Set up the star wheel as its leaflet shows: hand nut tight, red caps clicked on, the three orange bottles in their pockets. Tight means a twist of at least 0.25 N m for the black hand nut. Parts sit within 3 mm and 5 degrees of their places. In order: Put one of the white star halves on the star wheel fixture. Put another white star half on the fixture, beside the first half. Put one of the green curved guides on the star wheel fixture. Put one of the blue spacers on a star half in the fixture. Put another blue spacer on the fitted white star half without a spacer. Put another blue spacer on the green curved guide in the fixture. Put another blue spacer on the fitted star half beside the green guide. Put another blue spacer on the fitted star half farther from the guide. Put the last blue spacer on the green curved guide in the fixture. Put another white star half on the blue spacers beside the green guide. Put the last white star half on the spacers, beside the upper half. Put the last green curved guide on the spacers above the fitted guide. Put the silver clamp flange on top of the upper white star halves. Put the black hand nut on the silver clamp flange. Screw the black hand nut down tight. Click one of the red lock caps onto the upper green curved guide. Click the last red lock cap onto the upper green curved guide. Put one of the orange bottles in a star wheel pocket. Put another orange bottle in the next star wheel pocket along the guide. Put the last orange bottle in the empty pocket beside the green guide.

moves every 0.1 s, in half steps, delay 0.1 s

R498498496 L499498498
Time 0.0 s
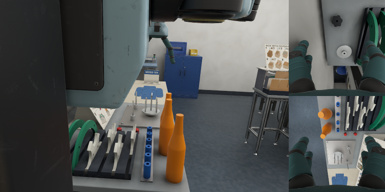C517 R509527443500600500400500506112t519434631i519566631m481566631r481434631e554483382 L401571440500600500600500494112t519566631i519434631m481434631r481566631e417541370

R498494496 L499494498
R499482498e496484502 L499482498e499480503
R499464498e496464502 L498464496e499462503
R499444498e496448502 L498444496e499446503
R498432496e496440502 L498432496e500440504
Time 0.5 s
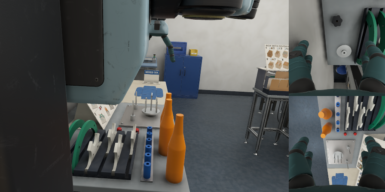C517 R509524443500600500400500506112t519434631i519566631m481566631r481434631e554480382 L401569441500600500600500494112t519566631i519434631m481434631r481566631e417539370

R500430496e496440502 L498432496e499440507
R498440496e496444502 L499440498e500442504
R499444498e496446502 L499446498e499444503
R499446498e496448502 L499446498e499444503
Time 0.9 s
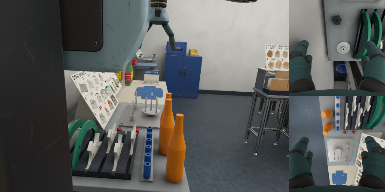C517 R509514442500600500400500506112t519434631i519566631m481566631r481434631e554471382 L401558440500600500600500494112t519566631i519434631m481434631r481566631e418530370

R499452498e496450502 L499452498e498446501
R498466496e498460501 L499466498e497456499
hold
hold
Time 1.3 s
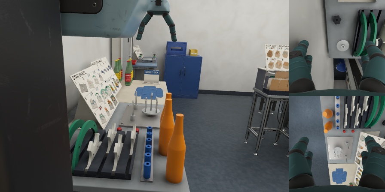C517 R509506443500600500400500506112t519434631i519566631m481566631r481434631e554462382 L401551440500600500600500494112t519566631i519434631m481434631r481566631e417521370

hold
hold
hold
B500497500
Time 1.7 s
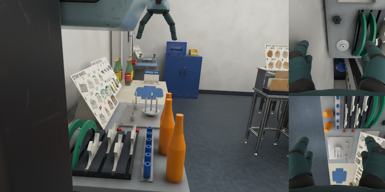C517 R509505443500600500400500506112t519434631i519566631m481566631r481434631e554461382 L401550440500600500600500494112t519566631i519434631m481434631r481566631e417520370

B499492500
B499485500
B499480499
B498474499
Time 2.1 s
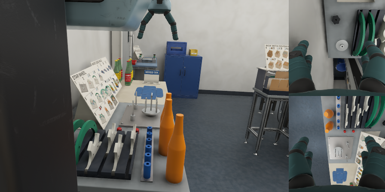C517 R511505442500600500400500506112t519434631i519566631m481566631r481434631e557461381 L403550440500600500600500494112t519566631i519434631m481434631r481566631e421520369

B498469499
B498464500
B497460500
B497455499
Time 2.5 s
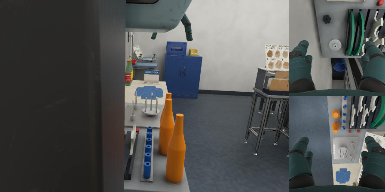C517 R525505441500600500400500506112t519434631i519566631m481566631r481434631e570461379 L417550439500600500600500494112t519566631i519434631m481434631r481566631e433520368

B497450499
B496447499
B496444499
B496441499
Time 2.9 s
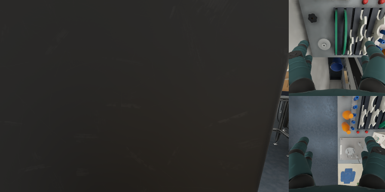C517 R545505438500600500400500506112t519434631i519566631m481566631r481434631e591461377 L438550436500600500600500494112t519566631i519434631m481434631r481566631e454520365

B496438499
B496436499
B496434498
B495433498
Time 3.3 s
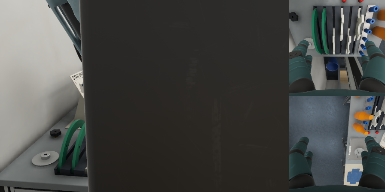C517 R572505434500600500400500507112t519434631i519566631m481566631r481434631e617461373 L464550433500600500600500493112t519566631i519434631m481434631r481566631e480520362

B495433499
B496433499
B496434499
B495435499
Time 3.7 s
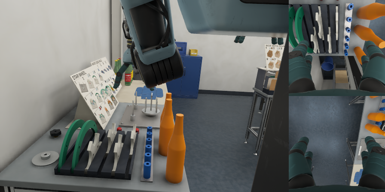C517 R601505430500600500400500507112t519434631i519566631m481566631r481434631e646461369 L493550429500600500600500493112t519566631i519434631m481434631r481566631e509520358

B495436499
B496438498
B496441498
B496444499
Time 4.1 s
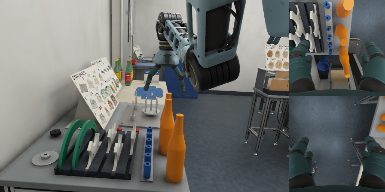C517 R628505426500600500400500507112t519434631i519566631m481566631r481434631e673461364 L521550426500600500600500492112t519566631i519434631m481434631r481566631e536520355

B497447500
B497451499
B497455499
B497459499
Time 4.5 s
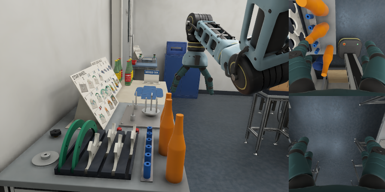C517 R652505423500600500400500508112t519434631i519566631m481566631r481434631e696461361 L544550423500600500600500492112t519566631i519434631m481434631r481566631e558520352

B498464499
B498469499
B498475500
B499480500
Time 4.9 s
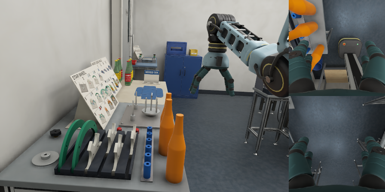C517 R668505420500600500400500508112t519434631i519566631m481566631r481434631e711461358 L560550420500600500600500492112t519566631i519434631m481434631r481566631e574520349

B499486500
B499492500
B500497500
B503499502
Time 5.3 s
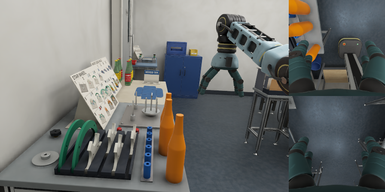C517 R674505419500600500400500508112t519434631i519566631m481566631r481434631e718461357 L567550419500600500600500492112t519566631i519434631m481434631r481566631e581520348

B507498506
B511497511
B515496515
B519494518
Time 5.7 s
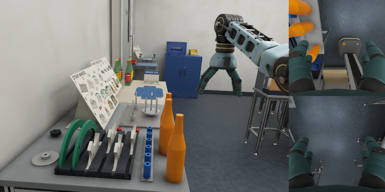C517 R672505422500600500400500506112t519434631i519566631m481566631r481434631e718461362 L565550421500600500600500494112t519566631i519434631m481434631r481566631e581520350

B523493522
B526492526
B530492529
B534491533
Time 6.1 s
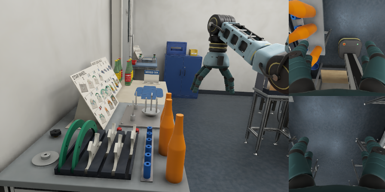C517 R667505435500600500400500500112t519434631i519566631m481566631r481434631e716461377 L560550426500600500600500500112t519566631i519434631m481434631r481566631e580520357

B537490536
B540488539
B543488542
B546488544
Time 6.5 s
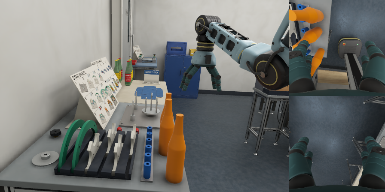C517 R657505454500600500401500490112t519434631i519566631m481566631r481434631e711461402 L551550435500600500599500510112t519566631i519434631m481434631r481566631e578520368

B548487546
B551486549
B553486551
B554486552
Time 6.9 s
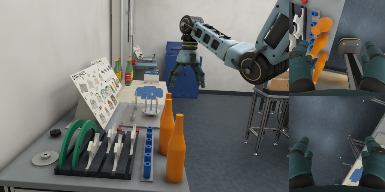C517 R640505478500600500403500476112t519434631i519566631m481566631r481434631e702461433 L539550444500600500597500524112t519566631i519434631m481434631r481566631e575520381

B555486553
B556486554
B557485555
B558485556
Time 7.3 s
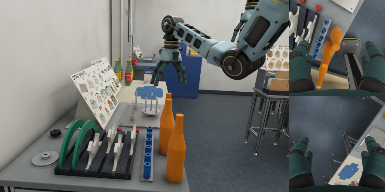C517 R618505502500600500408500461112t519434631i519566631m481566631r481434631e685461467 L522550452500600500592500539112t519566631i519434631m481434631r481566631e568520396

B558485556
B557485555
B557485554
B556486554
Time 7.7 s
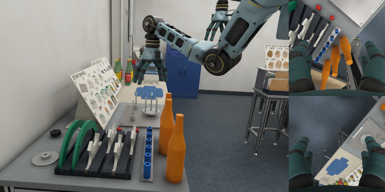C517 R590505523500600500415500447112t519434631i519566631m481566631r481434631e662461500 L504550458500600499585500553112t519566631i519434631m481434631r481566631e558520410

B555486553
B553486551
B551486549
B549487548
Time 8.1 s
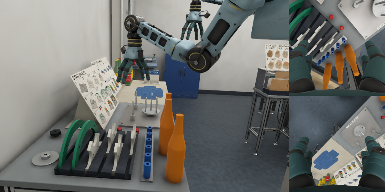C517 R561505538500600500425500434112t519434631i519566631m481566631r481434631e636461527 L486550461500600500575500566112t519566631i519434631m481434631r481566631e547520422

B547487546
B545488543
B542489540
B539489537
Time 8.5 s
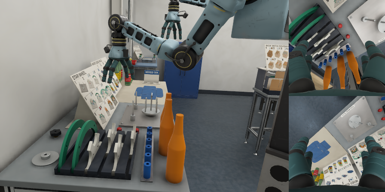C517 R534505548500600500435500424112t519434631i519566631m481566631r481434631e610461547 L470550461500600500565500576112t519566631i519434631m481434631r481566631e536520431

B535490534
B532491531
B528492528
B524493524
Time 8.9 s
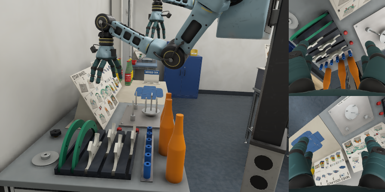C517 R512505553500600500443500418112t519434631i519566631m481566631r481434631e588461559 L458550460500600500557500582112t519566631i519434631m481434631r481566631e527520436

R503498497 B521494520
B517495516
B513496513
B508497508
